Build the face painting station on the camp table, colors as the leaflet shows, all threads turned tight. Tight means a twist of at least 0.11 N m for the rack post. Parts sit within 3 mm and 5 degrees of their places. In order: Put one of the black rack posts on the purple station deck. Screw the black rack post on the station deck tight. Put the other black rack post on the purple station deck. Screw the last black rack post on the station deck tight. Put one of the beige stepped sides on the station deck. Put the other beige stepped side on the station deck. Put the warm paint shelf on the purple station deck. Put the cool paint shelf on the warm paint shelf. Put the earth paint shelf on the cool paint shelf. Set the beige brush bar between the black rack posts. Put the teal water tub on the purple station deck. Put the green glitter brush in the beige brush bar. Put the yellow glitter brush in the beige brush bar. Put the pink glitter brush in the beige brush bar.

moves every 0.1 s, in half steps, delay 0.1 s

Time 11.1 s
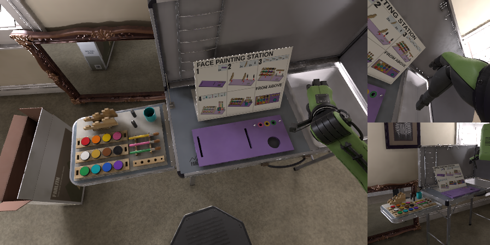C566 R609655340539588527504469595096t515488623i521606624m504606625r487607622e637633246

R393508489476484507500
R392500495479480508500
R399496514486480511500
R406494537492484514500
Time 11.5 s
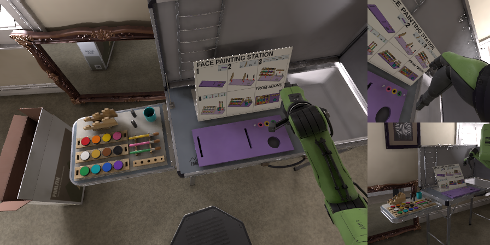C566 R587656338532593517494484599096t515488623i521606624m504606625r487607622e613650252

R413492557498486515500
R415488565501488518500
R414484567503488517500
R412480564503488517500
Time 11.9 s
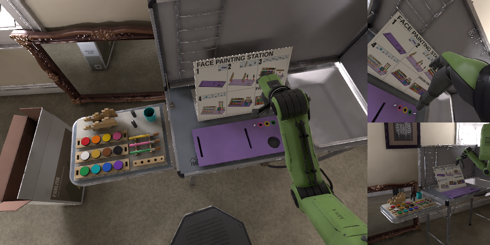C566 R569654349520596518486485598096t515488623i521606624m504606625r487607622e592654262

R409476559505486516500
R408472553506486515500
R408468548505486513500
R405464543505486513500
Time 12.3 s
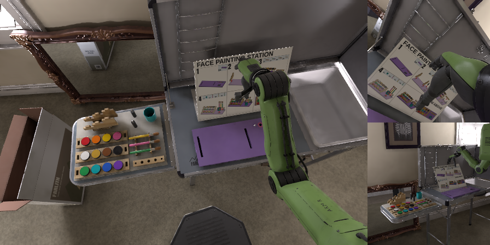C566 R550649362508597522479480596096t515488623i521606624m504606625r487607622e576650272

R404462538505484513500
R401458533506484510500
R402454528506482510500
R402452523508482509500
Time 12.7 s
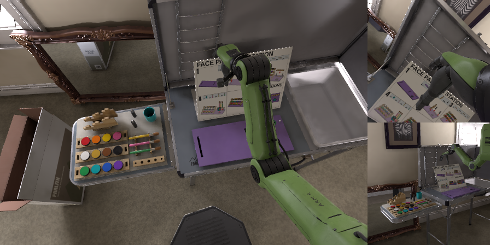C566 R530641370498597525470475592096t515488623i521606624m504606625r487607622e562643279

R402450519507482508500
R402448514507482508500
R403446509507484508500
R405446505509484507500
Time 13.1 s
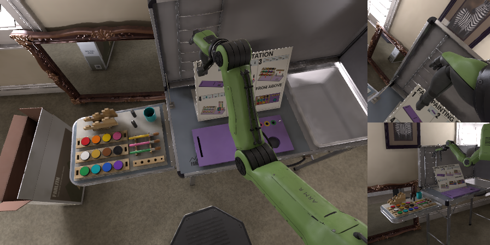C566 R510631374489595529460469586096t515488623i521606624m504606625r487607622e549634283

R419452501508486505500
R441464498505488504500
R466480497
hold
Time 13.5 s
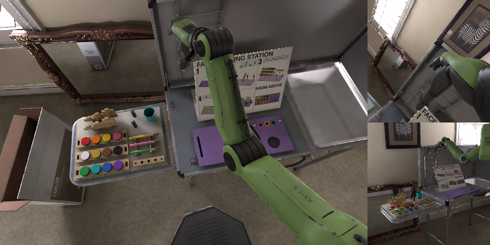C566 R495622374484594531453465581096t515488623i521606624m504606625r487607622e540627285

hold
R500500500
B500500505
B500500518
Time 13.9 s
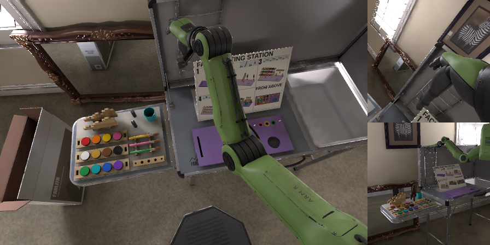C566 R494621374483593531453464581096t515488623i521606624m504606625r487607622e539626285

R497500499 B500500536
B500500553
R495500499502498499500 B500500564
B500500570
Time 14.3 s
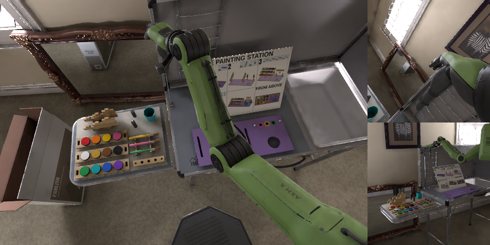C566 R474621368479593529444464575096t515488623i521606624m504606625r487607622e531626285

R499500498 B500500569
B500500563
B500500552
B500500536
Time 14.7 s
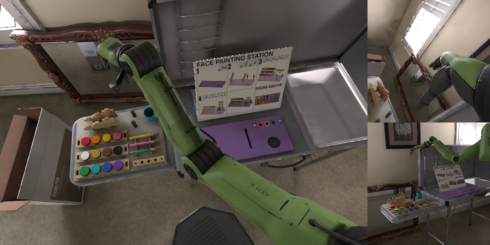C566 R442621352474593525431464562096t515488623i521606624m504606625r487607622e513626281

R503500501 B500500517
R504500502
hold
R503500501498500501500
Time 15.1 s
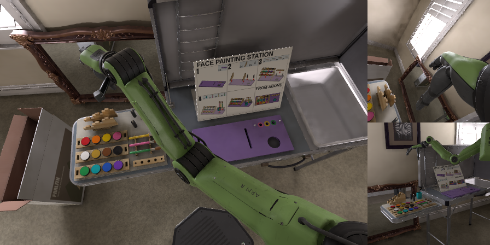C566 R435621348473593524428464559096t515488623i521606624m504606625r487607622e507626279

hold
R499500498500500500500
hold
hold
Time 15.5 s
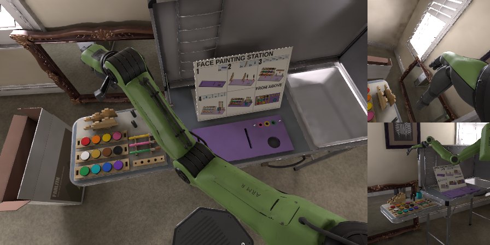C566 R435621348473593524428464560096t515488623i521606624m504606625r487607622e508626279

hold
R500506500e500506500
R500516500e500514500
R500526500e500524500
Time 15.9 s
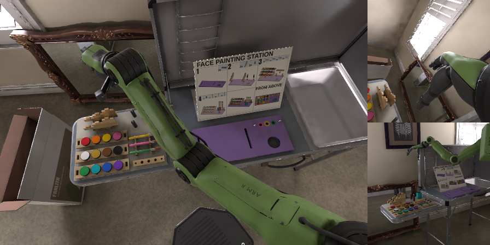C566 R435622348473593524428464560096t515488623i521606624m504606625r487607622e508626279

R500532500e500532500
R500540500e500540500
R500546500e500544500
R500550500e502548499
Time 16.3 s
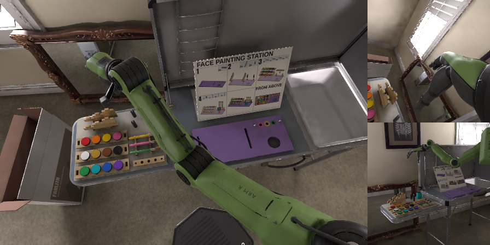C566 R435630348473593524428464560096t515488623i521606624m504606625r487607622e508633279

R500550500e502546499
R500544500e500544500
R500544500e500544500
R500544500e500544500
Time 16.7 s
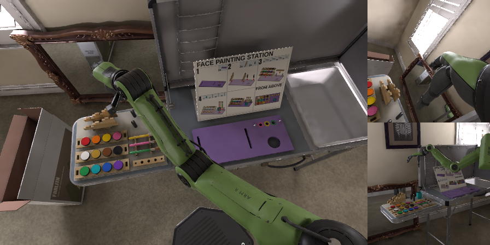C566 R435640348473593524428464560096t515488623i521606624m504606625r487607622e508642279

R500542500e500542500
R500540500e500540500
R500538500e500540500
R500542500e500542500
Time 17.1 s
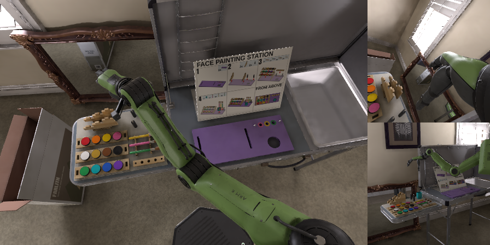C566 R435649348473593524428464560096t515488623i521606624m504606625r487607622e508651279

R500542500e500544500
R500544500e500544500
R500542500e500544500
R500546500e500544500
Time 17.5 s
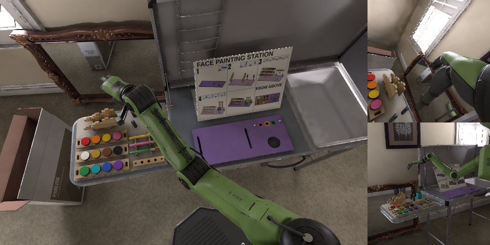C566 R435657348473593524428464560096t515488623i521606624m504606625r487607622e508660279

R500544500e500544500
R500544500e500544500
R500542500e500542500
R500540500e500540500
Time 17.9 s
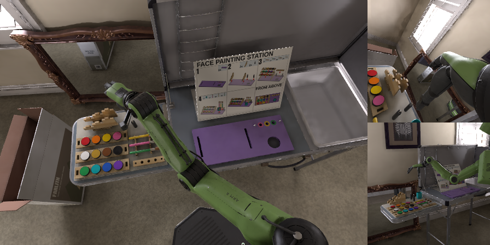C566 R435667348473593524428464560096t515488623i521606624m504606625r487607622e508669279

R500540500e500540500
R500538500e498540501
R500542500e500542500
R500542500e500542500
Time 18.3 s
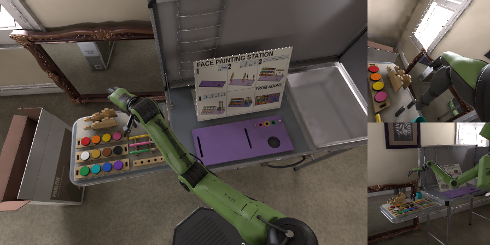C566 R435675348473593524428464560096t515488623i521606624m504606625r487607622e508678279

R500544500e500544500
R500544500e500544500
R500544500e500544500
R500542500e500542500
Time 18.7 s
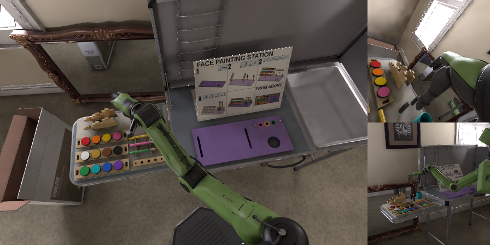C566 R435684348473593524428464560096t515488623i521606624m504606625r487607622e508687279

R500538500e498542501
R500534500e498540504
R500526500e498532504
R500516500e498520501
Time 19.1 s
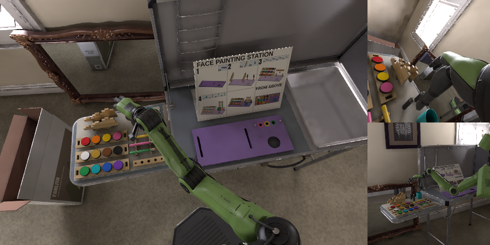C566 R435692348473593524428464560096t515488623i521606624m504606625r487607622e508695279

R499508498
hold
hold
R500502500
hold
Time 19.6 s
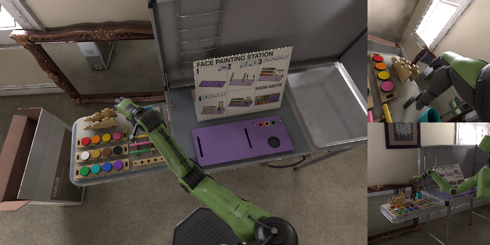C566 R435693348473593524428464560096t515488623i521606624m504606625r487607622e508698279

hold
Ri499500500m500496500
Ri498500500m500476497r500484501
Ri496500500m501449480r500456492
Ri495500500m502445456r502438465
Rm502466457r503453448
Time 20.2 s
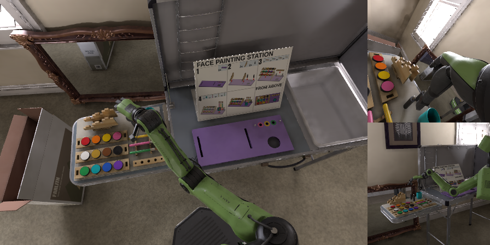C566 R435693348473593524428464560083t515488623i518605624m505566614r487574619e508698279

Rm501488474r502479458
Rm500498492
Rm500499495r500499494
Rt500502501i500498501r500501496
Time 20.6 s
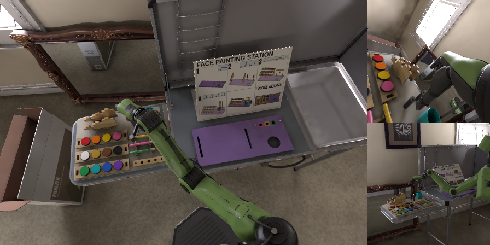C566 R435693348473593524428464560071t515488623i515604624m506543578r490539570e508698279

R498508504495500496500t500510501i500489501
R493520509492500491500t500512501i500488501
R489534513485500483500t500513501i500488500
R490548515479500477500i500490500
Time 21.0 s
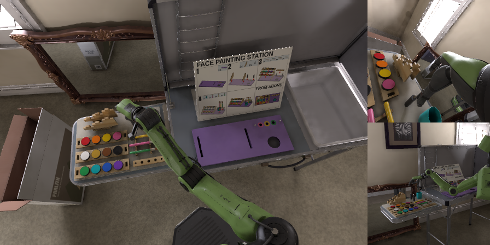C566 R434696349477595520427470561056t515497624i515592626m506543575r490540566e507696280

R495552515477500474500i500489500
R502550511477500474500t500503498i500489500
R505536504481500479500t500508499i500489499
R505522501487500487500t500510500i500495500
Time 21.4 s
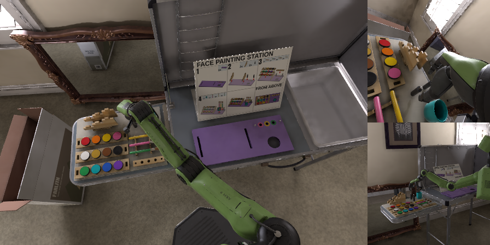C566 R434707351495600505423493564041t515505625i515578626m506543575r490540566e505686286

R504510500493500492500t500511500i500495500
R503504501t500511500
Rt499500500
Rt500510498i501486497m500500498r500500498
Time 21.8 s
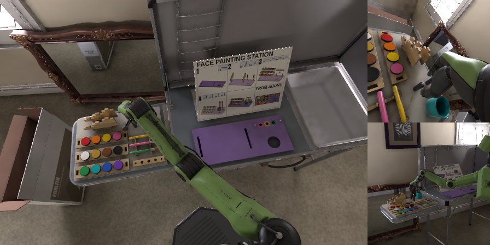C566 R435709351500600500423500564025t515518624i516573625m506543574r490540566e504682288

Rt500504500i500499500m500501500r500500499
Rt501511498i501491498m500500499r500500499
Rt500500501i499506501m500500501r500500501
hold
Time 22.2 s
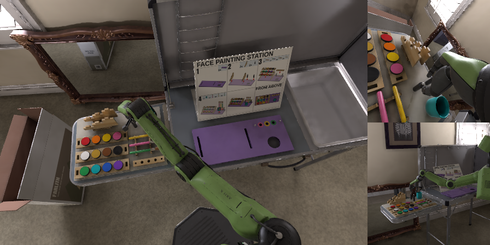C566 R435709351500600500423500564014t516525623i516565624m506543573r490541565e505682288

R500502500
R498512501
R498524501
R499536503
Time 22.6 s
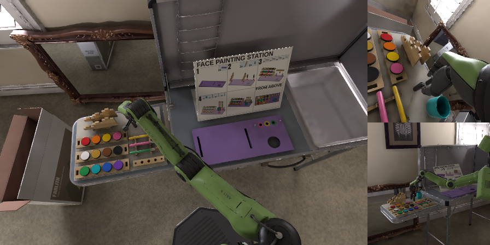C566 R435710351500600500423500564020t515523625i515571625m506543574r490541566e505682288

R501544502
R500544500
R500536500
R500522500
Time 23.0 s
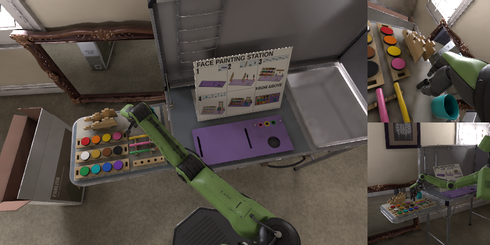C566 R435719351500600500423500564020t515523625i515571625m506543574r490541566e505685287

R500514500
R500506500
hold
hold
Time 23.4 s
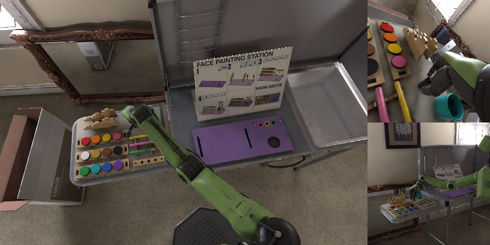C566 R435721351500600500423500564020t515523625i515571625m506543574r490541566e506686287

R500500500t500507500i500496500
hold
Rt500506500i500496500
Rt500505500i500496500
Rt500505500i500496500
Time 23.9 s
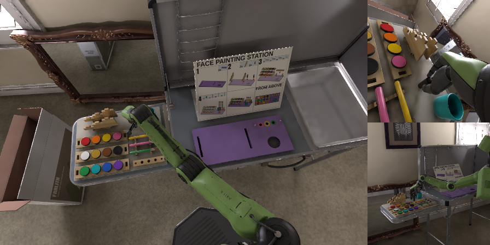C566 R435721351500600500423500564012t515529625i515567625m506543574r490541566e506686286

Rt500505500i500496500
Rt500505500i500496500
Rt500503499i500498499
Rt501508497i501493498m500500498r500500498
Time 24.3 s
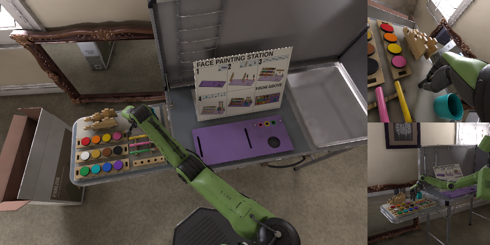C566 R435721351500600500423500564006t515533625i515564626m506543574r490541566e506686286

Rt501513495i502488496m500500497r500500497
Rt501514495i502486496m500500497
R500496500m500500497r500500497
R500488500m500500497r500500497
